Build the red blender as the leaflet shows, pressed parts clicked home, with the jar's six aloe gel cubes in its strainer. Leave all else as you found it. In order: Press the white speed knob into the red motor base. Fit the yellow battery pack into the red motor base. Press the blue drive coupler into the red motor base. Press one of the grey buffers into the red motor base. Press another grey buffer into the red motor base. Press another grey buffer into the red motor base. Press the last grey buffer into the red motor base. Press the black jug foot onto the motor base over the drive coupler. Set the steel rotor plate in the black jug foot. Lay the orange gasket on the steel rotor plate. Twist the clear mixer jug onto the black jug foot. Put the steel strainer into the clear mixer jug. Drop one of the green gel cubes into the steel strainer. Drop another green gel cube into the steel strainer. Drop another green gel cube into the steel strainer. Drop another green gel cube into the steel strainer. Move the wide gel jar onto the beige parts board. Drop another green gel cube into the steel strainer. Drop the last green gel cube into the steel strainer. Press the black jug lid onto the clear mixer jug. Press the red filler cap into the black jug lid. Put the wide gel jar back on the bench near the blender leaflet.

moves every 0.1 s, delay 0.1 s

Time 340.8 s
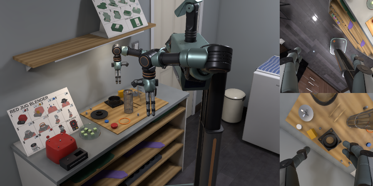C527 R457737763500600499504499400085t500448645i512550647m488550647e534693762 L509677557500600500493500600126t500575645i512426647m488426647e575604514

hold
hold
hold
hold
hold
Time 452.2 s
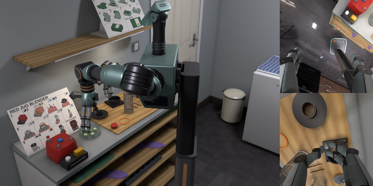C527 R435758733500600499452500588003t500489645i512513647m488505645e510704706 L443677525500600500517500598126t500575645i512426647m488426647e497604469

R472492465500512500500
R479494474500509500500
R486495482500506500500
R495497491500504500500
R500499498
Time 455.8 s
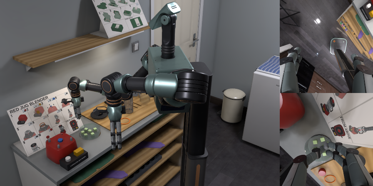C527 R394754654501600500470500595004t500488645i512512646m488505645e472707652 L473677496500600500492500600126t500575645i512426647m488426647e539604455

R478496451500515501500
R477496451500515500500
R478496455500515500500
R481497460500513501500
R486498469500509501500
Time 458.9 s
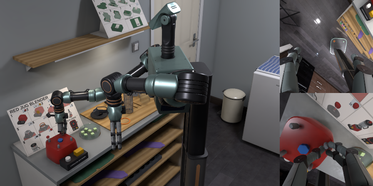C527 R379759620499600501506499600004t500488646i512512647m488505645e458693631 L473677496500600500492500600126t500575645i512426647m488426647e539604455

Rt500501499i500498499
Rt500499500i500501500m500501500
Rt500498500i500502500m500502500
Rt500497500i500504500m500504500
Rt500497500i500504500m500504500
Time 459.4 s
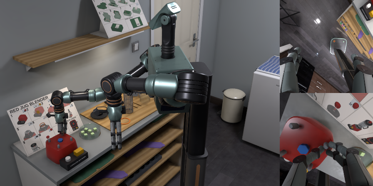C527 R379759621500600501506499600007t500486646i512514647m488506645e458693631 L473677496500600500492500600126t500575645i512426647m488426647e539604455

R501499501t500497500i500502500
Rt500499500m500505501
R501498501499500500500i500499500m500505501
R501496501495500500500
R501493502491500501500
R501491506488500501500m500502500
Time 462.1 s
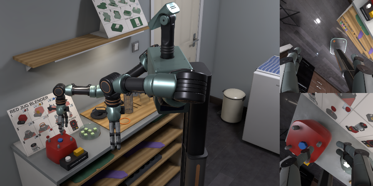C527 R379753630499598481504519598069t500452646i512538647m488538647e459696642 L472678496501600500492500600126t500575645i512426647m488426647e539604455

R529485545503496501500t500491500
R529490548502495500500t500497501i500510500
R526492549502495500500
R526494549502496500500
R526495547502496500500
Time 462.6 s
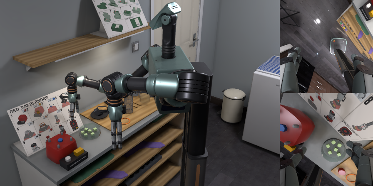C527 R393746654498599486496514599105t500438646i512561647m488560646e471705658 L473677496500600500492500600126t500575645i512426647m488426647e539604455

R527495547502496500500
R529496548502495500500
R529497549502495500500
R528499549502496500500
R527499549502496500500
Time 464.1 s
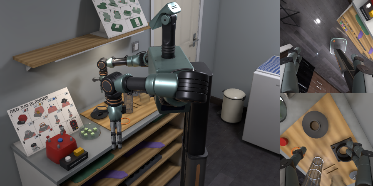C527 R435753733500600496472503596106t500438646i512561647m488560646e511679714 L473677497500600500492500600126t500575645i512426647m488426647e539604455

R526523542503496500500
R524521540502496500500
R521519536502496500500
R516514527
R512510517501498500500
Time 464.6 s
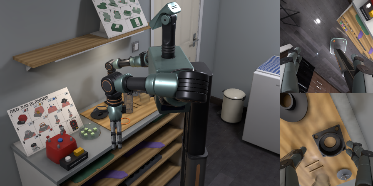C527 R446763752500600499466501594106t500438646i512561647m488560646e511680713 L473677497500600500492500600126t500575645i512426647m488426647e539604455

R506504509501499500500
hold
R501499499
hold
hold
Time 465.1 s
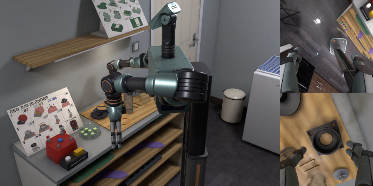C527 R448765756500600500465500594106t500438646i512561647m488560646e510682712 L473677497500600500492500600126t500575645i512426647m488426647e539604455

hold
hold
R500498498
hold
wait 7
R501506500
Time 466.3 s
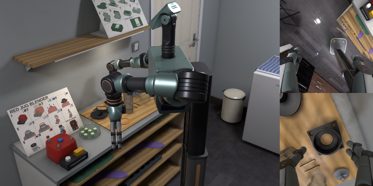C527 R448765755500600500465500594106t500438646i512561647m488560646e510682712 L473677497500600500492500600126t500575645i512426647m488426647e539604455

R500513500
R500518499
R500517499
R501516499
R501512499
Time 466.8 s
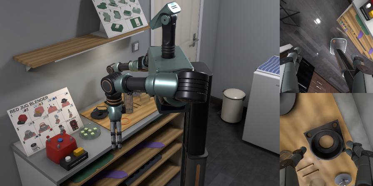C527 R447772756500600500465500594106t500438646i512561647m488560646e506687709 L473677497500600500492500600126t500575645i512426647m488426647e539604455

R501507499
hold
hold
hold
Rt500507500i500496500m500494500
hold
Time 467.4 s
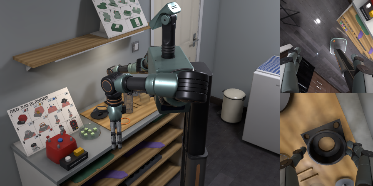C527 R447776755500600500465500594105t500438646i512560647m488560646e504689707 L473677497500600500492500600126t500575645i512426647m488426647e539604455

Ri500496500m500494500
Ri500495500m500494500
Rm500494500
Rt500501500i500495500m500499500
Rt500497500i500495500
Rt500499500i500499500m500499501
Rt500509501i500494501m500492501
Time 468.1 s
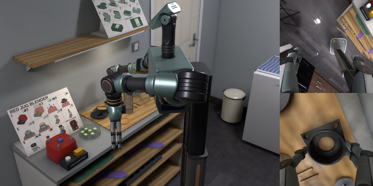C527 R447776755500600500465500594093t500443646i512553647m488553646e504689707 L473677497500600500492500600126t500575645i512426647m488426647e539604455

Rt500519500i500487500m500485500
Rt500526499i500482500m500480499
Rt500524499i500482500
R500494496500499500500t500525498i500481499m500480499
R497487489
R493481476499498501500
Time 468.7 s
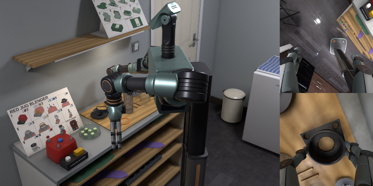C527 R446774753500600500464500593088t500446646i512551647m488551647e506688708 L473677497500600500492500600126t500575645i512426647m488426647e539604455

R489480460498496502500
R486482449498495502500
R483483444498495502500
R481484445499495501500
R481485446499494501500
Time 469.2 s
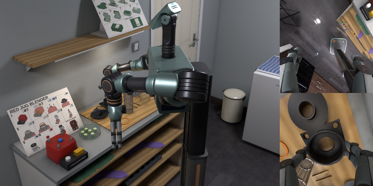C527 R440766731497600498457501590088t500446645i512551647m488551647e514684712 L473677497500600500492500600126t500575645i512426647m488426647e539604455

R482486446499495501500
R483485446500496500500
R482484446500497500500
R482485447500498500500
R481486447500498500500
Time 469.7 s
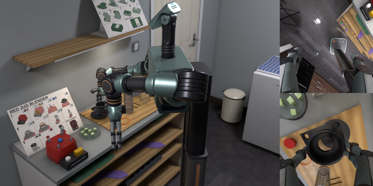C527 R430759702497600498451501587088t500446645i512551647m488551647e512693706 L473677497500600500492500600126t500575645i512426647m488426647e539604455

R479486445
R478486446
R477486447
R475486447
R474487448
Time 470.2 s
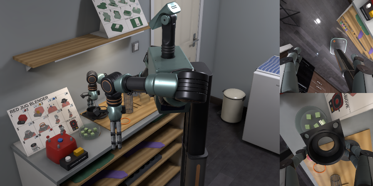C527 R417752671497600498449501586088t500446645i512551647m488551647e496712678 L473677496500600500492500600126t500575645i512426647m488426647e539604455

R473488449
R472489450
R472489452
R472490452500499501500
R472490451
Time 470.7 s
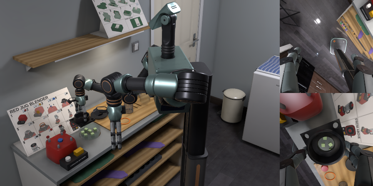C527 R403747647497600498449501586088t500446645i512551647m488551647e482714655 L473677496500600500492500600126t500575645i512426647m488426647e539604455

R471491450499499501500
R472493450500499501500
R473495450501499500500
R474497451501499499500
R476500455501499499500
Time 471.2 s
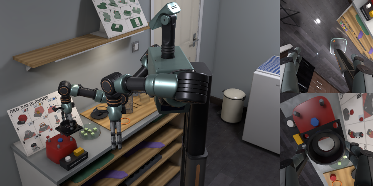C527 R388744619498600498448500585088t500446645i512551647m488551647e468704632 L473677496500600500492500600126t500575645i512426647m488426647e539604455

R481502462501499499500
R486501472500499499500
R492500485
R498499495500500500500
hold
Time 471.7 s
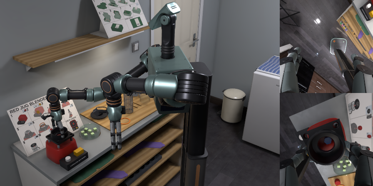C527 R380745603500600500446500584088t500446645i512551647m488551647e458689622 L473677496500600500492500600126t500575645i512426647m488426647e539604455

hold
hold
hold
R501498502
R502498503
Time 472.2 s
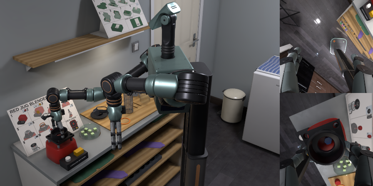C527 R380745603500600500447500584088t500446645i512551647m488551647e458689621 L473677496500600500492500600126t500575645i512426647m488426647e539604455

R502498503
hold
hold
hold
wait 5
R500504503
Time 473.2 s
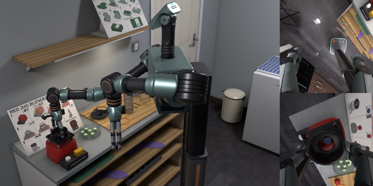C527 R380745604500600500447500585088t500446645i512551647m488551647e458689621 L473677496500600500492500600126t500575645i512426647m488426647e539604455

R499509505500501500500
R499512505
R500512503
R501512501
R502510501
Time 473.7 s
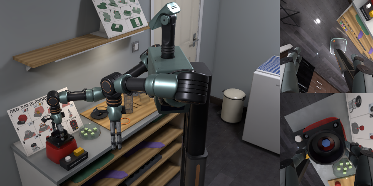C527 R379751605500600500447500585088t500446645i512551647m488551647e457688622 L473677496500600500492500600126t500575645i512426647m488426647e539604455

R502505501
hold
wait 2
R502501502t500538495i500471498m500470497
R502504502t500550488i500461494m500460493
R502507502t500551488i500460494m500459493
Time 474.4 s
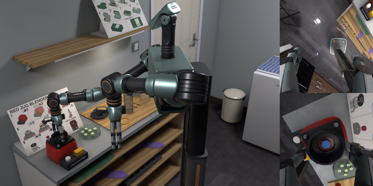C527 R379754605500600500447500585088t500446645i512551647m488551647e456687623 L473677496500600500492500600126t500575645i512426647m488426647e539604455

R502509502t500552486i500459493m500457492
R502512502
R501515502
R502517502
R502519502
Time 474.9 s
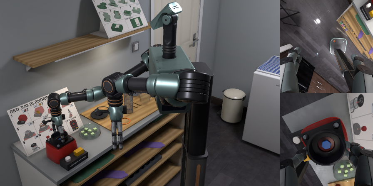C527 R379754605499600500447499585087t500447645i512551646m488550646e455685623 L474677496500600500492500600126t500575645i512426647m488426647e539603455

R502520502499500499500
hold
hold
hold
R503512502t500528498i500479499m500478499
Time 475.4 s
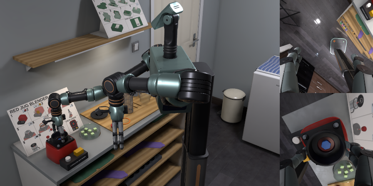C527 R379754605498600500447499585087t500447644i512551646m488550646e455685623 L475677496500600500492500600126t500575645i512426647m488426647e539604455

R504505502t500501500i500500501m500500501
R503504502t500499500i500501500m500501500
Rt500498500i500502500m500502500
Rt500497500i500503500m500503500
R504498501t500494500i500507500m500507500
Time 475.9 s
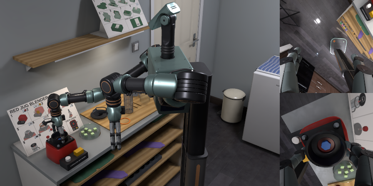C527 R379756605500600500447500585092t500443644i512553646m488552646e457688623 L472678496500600500492500600126t500575645i512426647m488426647e539604455

R504494501t500495501i500505500m500505500
R502490501t500499501i500502500
R501489501t500502501
R500490501
R501494501
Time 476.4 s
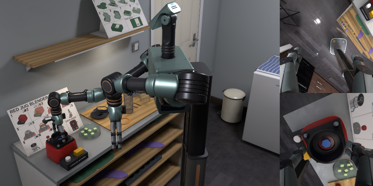C527 R379752605500600500447500585101t500440645i512558647m488558646e457689623 L473677496500600500492500600126t500575645i512426647m488426647e539604455

Rt500501500
hold
hold
R504492508500501500500t500504500i500496500m500495500
R508485516500502500500t500512500i500488500m500487500
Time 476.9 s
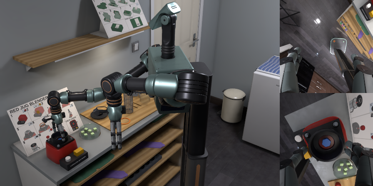C527 R380751605500600500447500585099t500441645i512558647m488558646e457689623 L473677496500600500492500600126t500575645i512426647m488426647e539604455

R515484531500504500500i500488500
R521487543500505500500t500509500i500488500m500488500
R524491551500506500500t500505500i500489500m500495500
R524495551500506500500t500504500i500495500m500495500
R524497551500506499500t500505500i500495500m500495500
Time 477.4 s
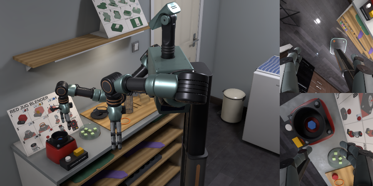C527 R389744628499600500456500590070t500455645i512540647m488543646e467704635 L473677496500600500492500600126t500575645i512426647m488426647e539604455

R524498551500506499500t500496500i500499500m500499500
R524500551500506499500t500502500i500494500m500494500
R524503550500506500500t500504500i500499500m500498500
R524505551501506500500t500505500
R524508551501506500500t500501500i500501500
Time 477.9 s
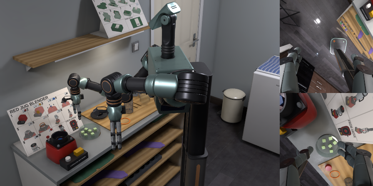C527 R400745652499600500465500594063t500458645i512537647m488538646e475710652 L473677496500600500492500600126t500575645i512426647m488426647e539604455

R523510547500506499500t500503500i500497500m500497500
R520510541499505499500t500502500i500501500m500500501
R515508532500504500500t500504500i500498500m500498500
R510505522t500501500i500501500m500501500
R506502510500501500500i500501500
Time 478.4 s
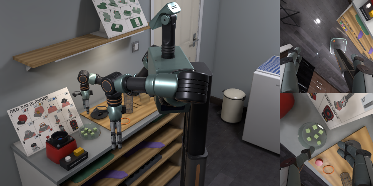C527 R410750674500600500473500596058t500462645i512537647m488537647e487710675 L473677497500600500492500600126t500575645i512426647m488426647e539604455

hold
hold
hold
hold
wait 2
R500500500
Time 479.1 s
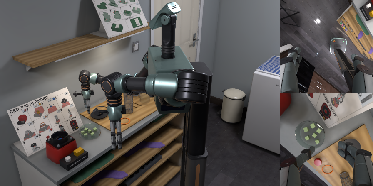C527 R410750675500600500474500597059t500461645i512538647m488537647e488710676 L473677496500600500492500600126t500575645i512426647m488426647e539604455

hold
R501499499
hold
hold
B500497495
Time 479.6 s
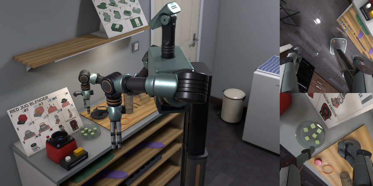C527 R410750675500600500474500597059t500461645i512538647m488537647e488710676 L473677496500600500492500600126t500575645i512426647m488426647e539604455

B499488482
R501500502 B497476465
B495466449
B494461440
B494461441
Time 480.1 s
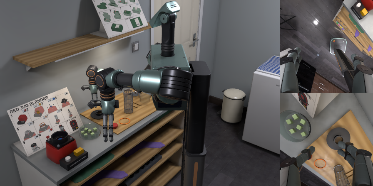C527 R425750706500600500488500599059t500461645i512538647m488537647e503710696 L462678520500600500507500600126t500575645i512426647m488426647e522603471

B495466449
B497475462
B498488480
hold
hold
